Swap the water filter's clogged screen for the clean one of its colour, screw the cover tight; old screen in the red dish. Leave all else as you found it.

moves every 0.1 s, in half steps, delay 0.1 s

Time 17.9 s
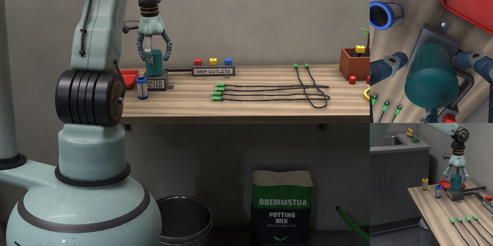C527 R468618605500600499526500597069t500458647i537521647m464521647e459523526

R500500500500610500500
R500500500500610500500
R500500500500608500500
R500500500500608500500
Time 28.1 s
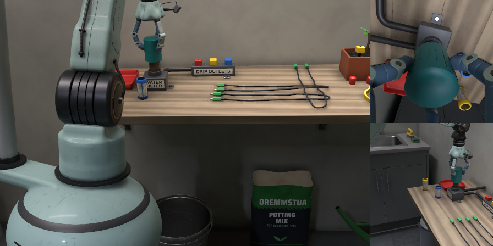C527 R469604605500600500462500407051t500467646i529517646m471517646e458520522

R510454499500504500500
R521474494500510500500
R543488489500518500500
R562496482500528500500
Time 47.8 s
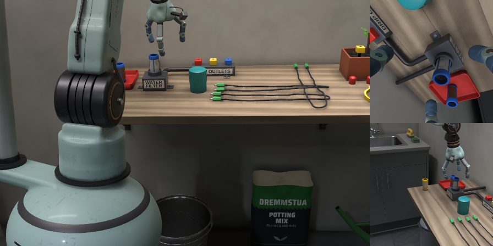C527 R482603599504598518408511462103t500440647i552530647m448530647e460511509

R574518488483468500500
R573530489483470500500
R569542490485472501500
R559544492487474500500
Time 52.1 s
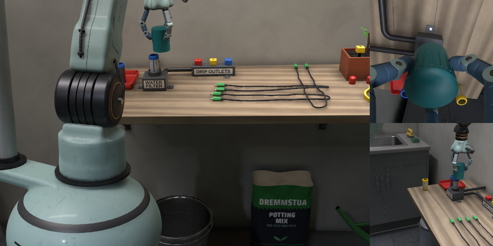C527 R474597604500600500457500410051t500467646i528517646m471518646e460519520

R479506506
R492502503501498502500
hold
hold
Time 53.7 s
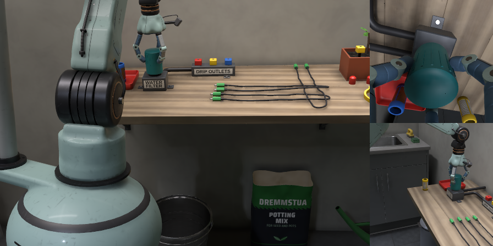C527 R469617605500600500463500407051t500467646i528517646m471518646e459523526

hold
R500506500500522500500
R500506500500548500500
R500506500498574501500
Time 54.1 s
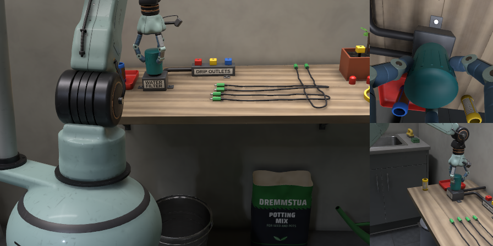C527 R469617605500600500453500412051t500467646i528517646m471518646e459523526

R498506501498596501500
R498506501500606500500
R500506500500606500500
R500506500498608501500
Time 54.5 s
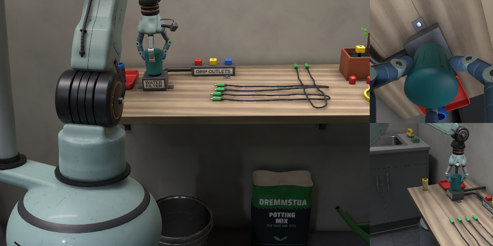C527 R469617605500600500411500453051t500467646i528517646m471518646e459523526

R498506501498608501500
R498506501500608500500
R498506501500608500500
R498506501501608502500
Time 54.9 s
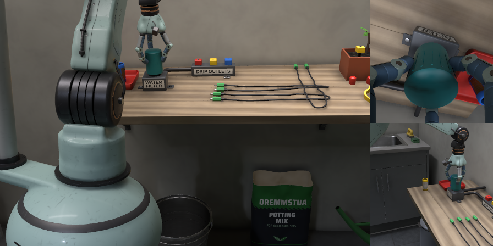C527 R469617605500600500408500539051t500467646i528517646m471518646e459523525

R499506503501608502500
R501506502498608501500
R499506503498608501500
R499506503501608502500
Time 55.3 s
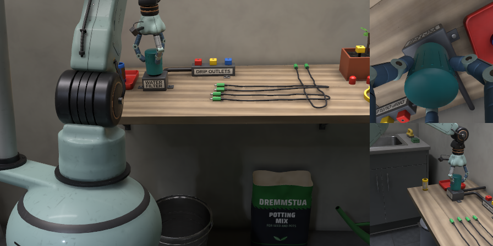C527 R468617605500600500463500593051t500467646i528517646m471518646e459523525

R500506500501608502500
R501506502500606500500
R501506502500608500500
R501506502501608502500
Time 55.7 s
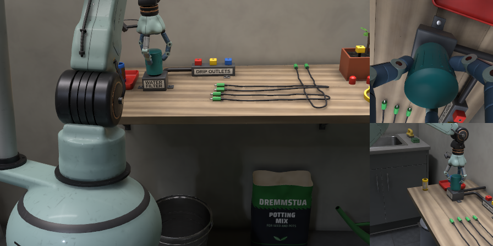C527 R468617605501600500540499591051t500467646i528517646m471518646e459523526

R501506502501608502500i464481479m535477479
R501506502500608500500
R501506502500608500500
R500506500500608500500
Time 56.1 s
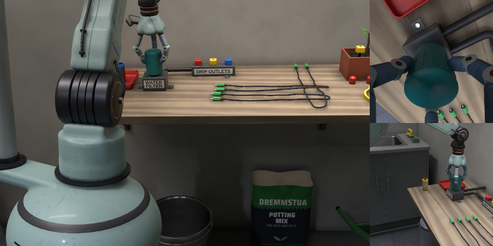C527 R468617606501600500593499536051t500467646i528517646m470517646e459523526

R500506500501608502500
R500506500501608502500
R500506500500608500500
R500506500500608500500
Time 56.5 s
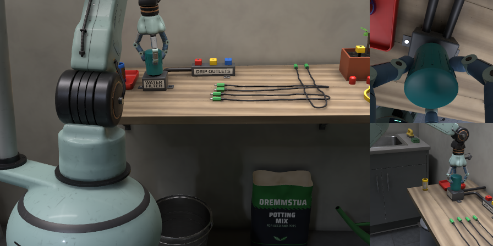C527 R469617606500600500595500467051t500467646i528517646m470517646e459523526

R500506500500608500500
R500506500500608500500
R500506500500600500500
R500506500500564500500
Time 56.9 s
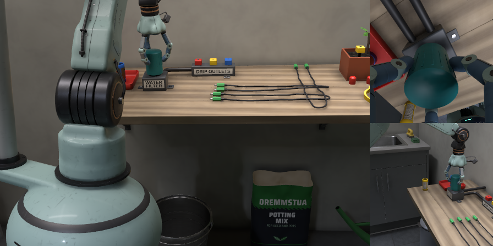C527 R469617606500600500535500406051t500467646i528517646m470517646e459523526

R500506500500524500500
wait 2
R498502501t500521492i472485486m528483486
R498500501t500507498i490494497m510494497
R498500501500494500500t500499500i501500500m499500500
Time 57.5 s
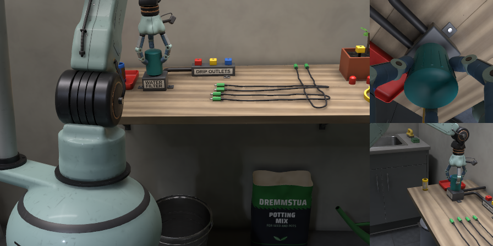C527 R469617605500600500517500401051t500467646i528517646m470517646e459523526

R498500501500482500500t500497500i502501500m498501500
R498500501500446500500t500495500i504502500m496502500
R498500501500410500500t500493500i507503500m494503500
R498500501500394500500i507503500m495503500
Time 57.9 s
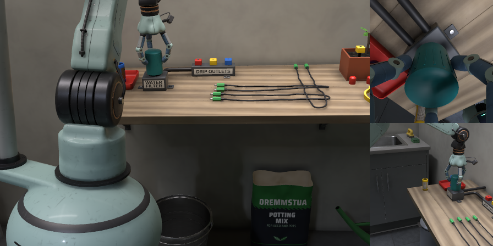C527 R469617606500600500535500406058t500463646i531519646m468519647e459523526

R500500500500392500500i505502500m497501500
R500500500500392500500i502500500
R500500500500390500500
R500500500500390500500
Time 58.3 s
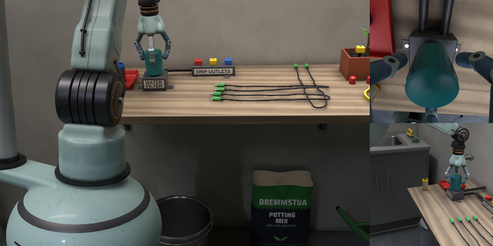C527 R468617606500600500591500459069t500458646i537521646m463521647e459523526

R500500500500392500500i499500500
R500500500500392500500
R500500500500392500500
R500500500500390500500
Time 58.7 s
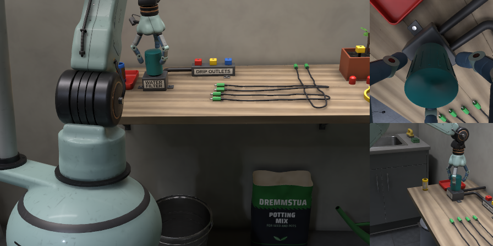C527 R468617606500600500592500539069t500458646i537521646m463521647e459523526

R502500499500392500500
R502500499500392500500
R500500500500392500500
R498500501500390500500
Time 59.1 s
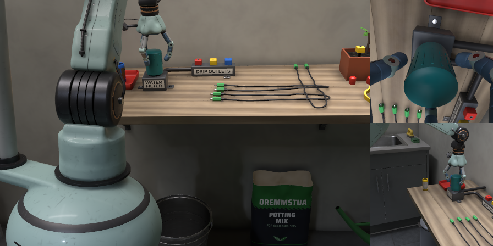C527 R469617605500600500545500589068t500458646i536521646m463521647e459523526

R500500500500392500500
R500500500500390500500
R500500500500392500500
R500500500500392500500
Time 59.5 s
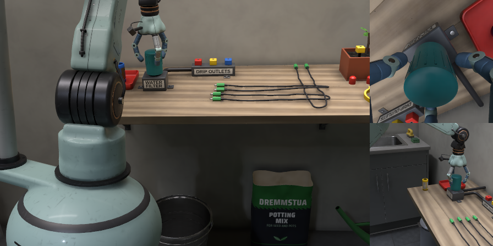C527 R468617605500600500456500590068t500458646i536521646m463521647e459523526

R500500500500392500500
R500500500500390500500
R500500500500392500500
R500500500502390499500
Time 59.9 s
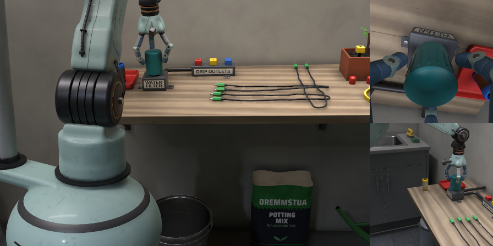C527 R468617606499600500405499531068t500458646i536521646m463521647e459523526

R500500500502392499500
R500500500500392500500
R500500500499390498500
R500502500499392498500
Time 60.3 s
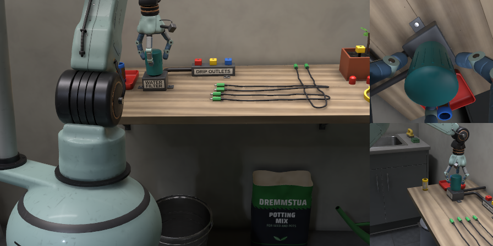C527 R468617606499600500412499452068t500458646i536521646m463521647e459523526

R500500500500400500500
R500500500500436500500
hold
hold
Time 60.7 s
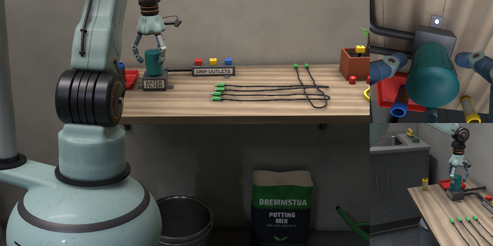C527 R469617606500600499462499408068t500458646i536521646m463521647e459524526

hold
Rt500511500i490494500m511495500
R500502500
Rt500511500i490494500m511494500
R500502500501504502500t500502501i499499500m502499500
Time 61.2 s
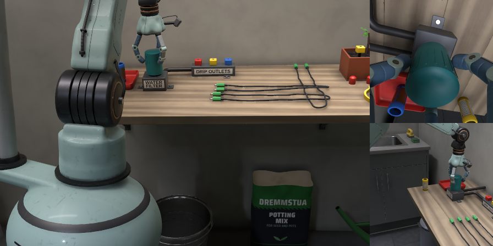C527 R468617606500600499463500407059t500463646i532519646m467519647e459524526

R500502500501522502500t500510497i485491495m514492495
R500504500500546500500t500521491i472484486m527484486
R500504500500574500500t500530486i463479478m536479478
R500504500500594500500t500528487i464480479m535480479
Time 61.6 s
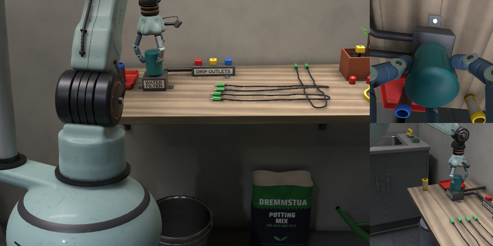C527 R469617606500600500448500415052t500467647i531517646m471517647e459524526

R500502500500602500500i464480480m534480480
R500502500498606501500
R500502500498606501500
R498502501500606500500
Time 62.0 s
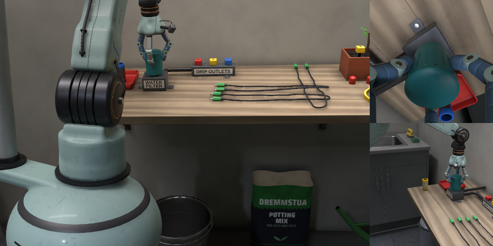C527 R469618606500600500404500472051t500467646i530517646m472517646e459524526

R498502501500606500500
R498502501500606500500
R498502501500606500500
R498502501501606502500
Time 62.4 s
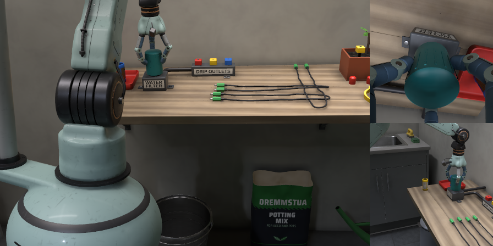C527 R469618605500600500413500549051t500467646i530517646m472516646e459524526

R498502501501606502500
R498502501500606500500
R498502501500606500500
R498502501500606500500
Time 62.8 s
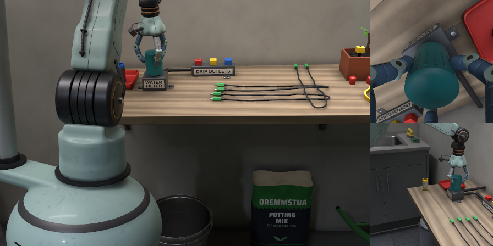C527 R469618605500600500473500596051t500467646i530517646m471516646e459523526

R498502501500606500500
R499502503500606500500
R499502503501608502500
R499502503501608502500
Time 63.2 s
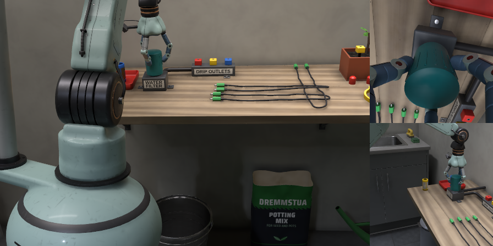C527 R469618605500600500549500587051t500467646i530517646m471516646e459523526

R499502503500606500500
R499502503500604500500
R499502503500606500500
R499502503500606500500
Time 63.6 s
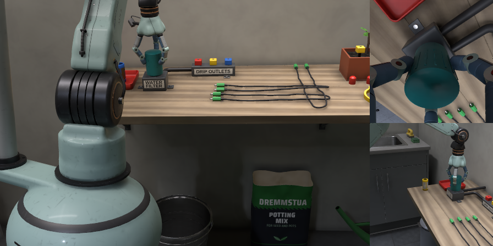C527 R468618605500600500597500526051t500467646i530517646m471516646e459523526

R501502502500606500500
R501502502500606500500
R501502502500608500500
R501502502500606500500
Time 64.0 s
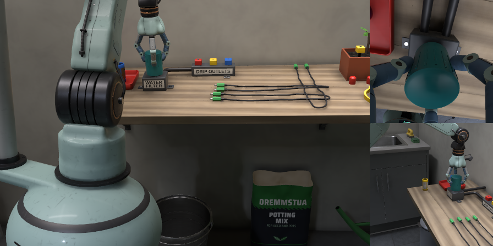C527 R468618605500600500591499458051t500467646i530517646m471516646e459524526

R501502502500606500500
R500502500500598500500
R500502500500562500500
R500502500500522500500
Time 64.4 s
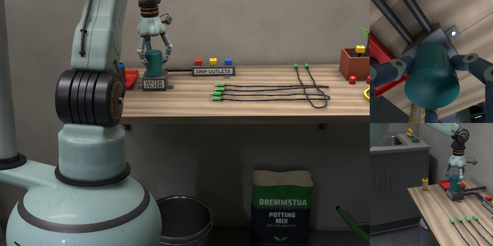C527 R468618605500600499526499404051t500467646i530517646m471516646e459524526

R500502500500504500500
hold
Rt500521492i472484487m527485487
R500500500t500507498i490494497m510495497
R500498500500498500500t500499500i501500500m499500500
R500498500500492500500t500497500i502502500m498501500
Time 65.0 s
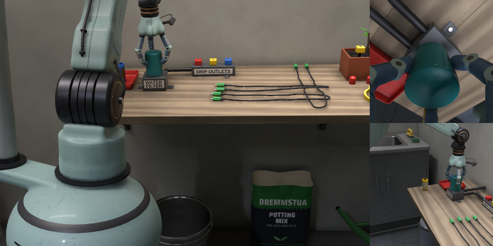C527 R468618605500600499516499401052t500467646i530517646m471517646e459524526

R500498500500480500500t500495500i504502500m496502500
R500498500500446500500t500493500i505503500m494504500
R500500500502412499500m494504500
R500500500502396499500m497502500
